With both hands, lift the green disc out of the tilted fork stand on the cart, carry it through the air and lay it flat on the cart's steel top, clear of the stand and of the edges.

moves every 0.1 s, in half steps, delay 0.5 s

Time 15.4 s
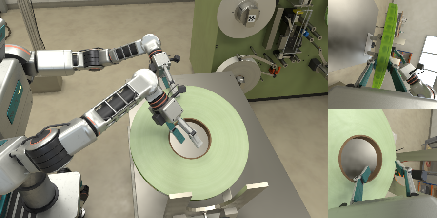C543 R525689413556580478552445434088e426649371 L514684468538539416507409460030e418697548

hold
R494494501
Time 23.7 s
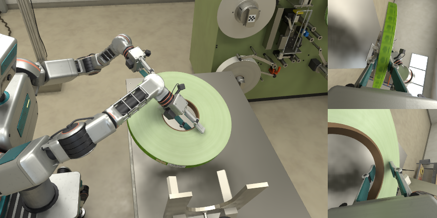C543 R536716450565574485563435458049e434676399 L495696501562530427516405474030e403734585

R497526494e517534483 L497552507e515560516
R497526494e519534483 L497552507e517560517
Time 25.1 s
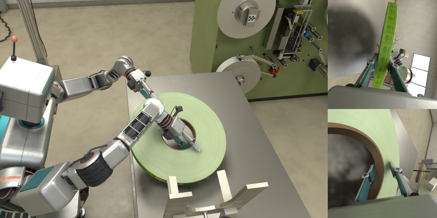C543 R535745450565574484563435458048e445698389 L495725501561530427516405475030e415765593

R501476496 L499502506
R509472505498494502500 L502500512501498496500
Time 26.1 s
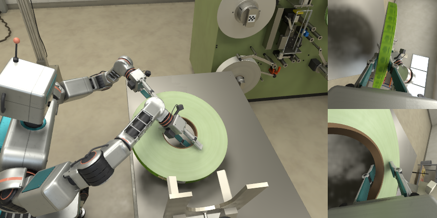C543 R540744453566573486564434461049e447701395 L497725504564528429516404477030e413768593

R535512527492478499500 L501554508497482494500
R518510513 L494548503499488494500
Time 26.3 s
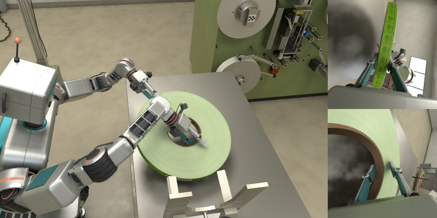C543 R546746458567573488566433466049e448705402 L500728506568526432516404479030e412771594

R507514503 L494546501
R501512494496496501500 L494540501
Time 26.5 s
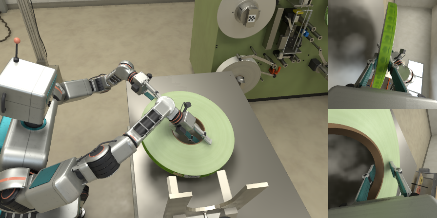C543 R552748464569572491568432472049e450710409 L503732509573524436517403483030e410775594

R499508492 L494534501
R497500492 L494524503
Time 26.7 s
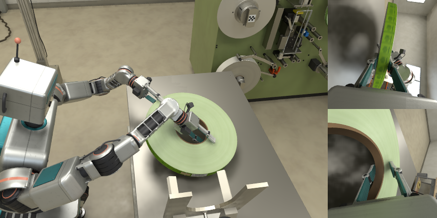C543 R556752468570571494569431478048e450714412 L504738510577522441517402486030e408780593

R497502492 L496520503
R497502492 L498514502
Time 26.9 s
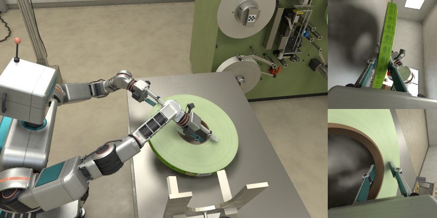C543 R558755470571571496569430481048e451716413 L504742510580520444517402488030e406784593

L498506502504498499500
hold
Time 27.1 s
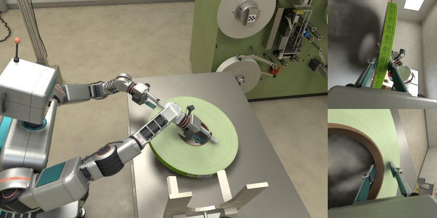C543 R558758470571570496568429482048e451717412 L504745510580520443516402488030e404786593

hold
hold
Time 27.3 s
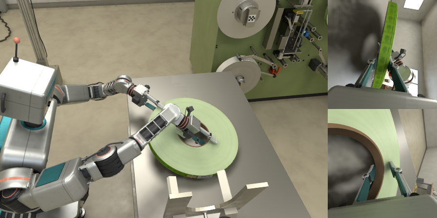C543 R558759470572569496567428483049e452718412 L504747510580519443515402489030e403788592

hold
R497498492502498510525 L498490502506498501500
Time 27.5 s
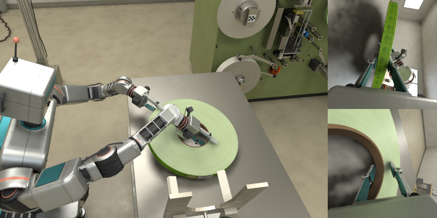C543 R558759470573568496567428483049e452718411 L504749510579519442516402489030e402788592

R493492495 L500490502507498503515
R485480496 L500488502509498507500
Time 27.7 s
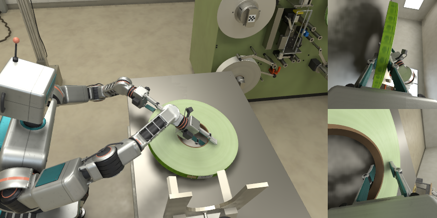C543 R558759470573568496567428483049e452718411 L504750510580519442515402489030e402789592

R480470499 L500488500510498511510
R474466504 L498484498512498514500
R478466502 L495484497513498516503
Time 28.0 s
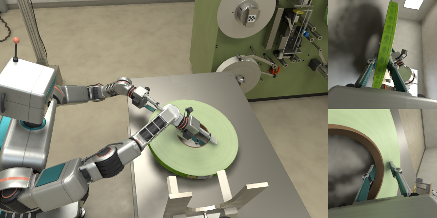C543 R558759470573568496567428483049e452718411 L504750510580519443516402489030e402789592

R484478501 L498492498515498518500
L498500500513500520518
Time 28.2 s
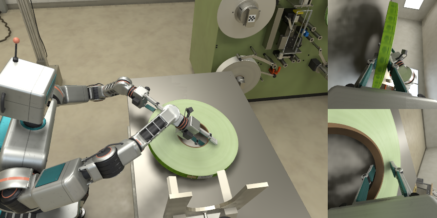C543 R558759469572570496568429483073e452717411 L504750510579521443517402488045e403788593

R496498501 L500504500514500522500
R496498499 L500506498514500522505
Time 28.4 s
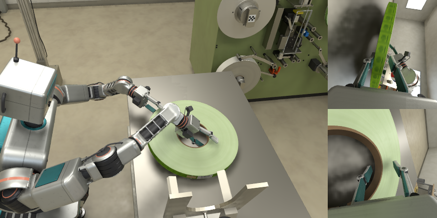C543 R556756470570571497570430483074e451715411 L504750510579525444520403485042e405785593

R496500499 L499510496516500522500
R498502498 L501514496514500522503
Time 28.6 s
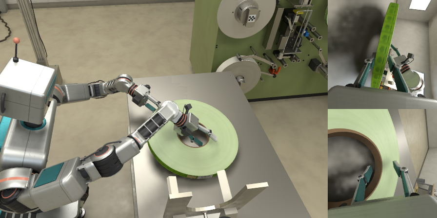C543 R554754470570571497570430483074e451714410 L504749510578530445524405482053e407781593

R500502498 L504516497513500520500
R500502498 L502514498511500516500
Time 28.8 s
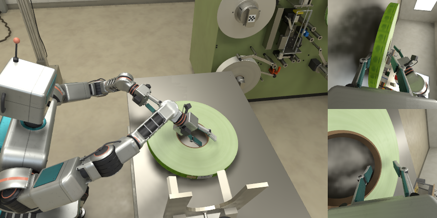C543 R554755470570572497570431483074e451714410 L505751510576537446529407478062e408778594

R498500498 L496514503508500515500
L489512508506500511500
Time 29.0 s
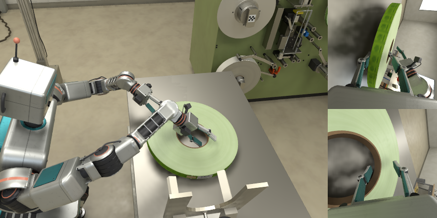C543 R554755470570571497570431483074e451714410 L505752510574543448535410475069e410774593

R498500498 L482508515
L475502520
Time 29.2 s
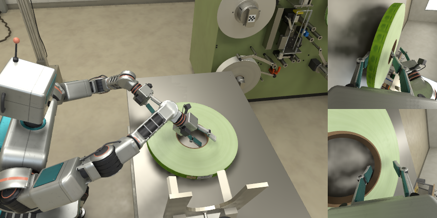C543 R554755470570571497570431483074e451714410 L505754510571549450540413471075e412772593

L471498521
L471496523503500504503
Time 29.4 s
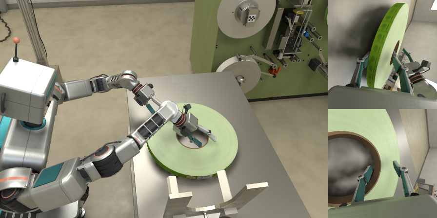C543 R554756470570571497570431483074e451714410 L506756510570552451543415469075e413770593

L472496525
L470496527503500506503
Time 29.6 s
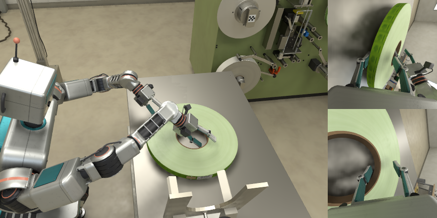C543 R554756469570572497570431483074e451714409 L505758510569554451544416469074e412770593

L470498527
R498494500 L470498525
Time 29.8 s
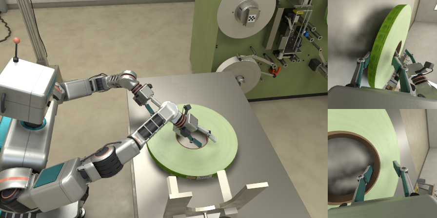C543 R554756469570571497570431483074e451714409 L503758512569554451544416469073e411770595

R494488501 L468498526
R488476502 L468496526
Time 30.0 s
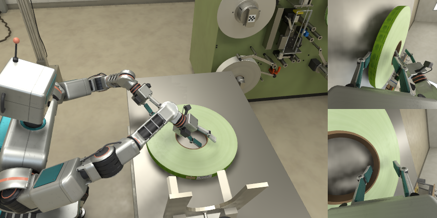C543 R554756469570572497570431483074e451714409 L501758513569554452544416469077e409771597

R474454502 L468490526
R462434504 L473484519
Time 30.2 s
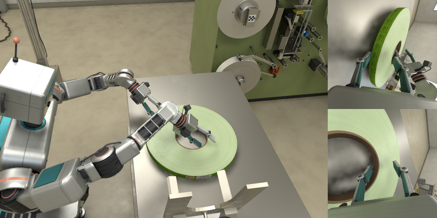C543 R554756469570572497570431483074e451714409 L499758515569554452544416469076e407771598

R454418501 L474466516
R444404503 L473442519
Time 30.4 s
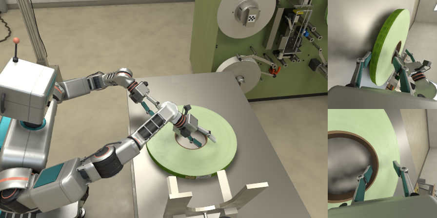C543 R554756469570572497570431483074e451714409 L497758517569554452544416469075e405771600

R442398503 L471426521
R446404503 L472420517
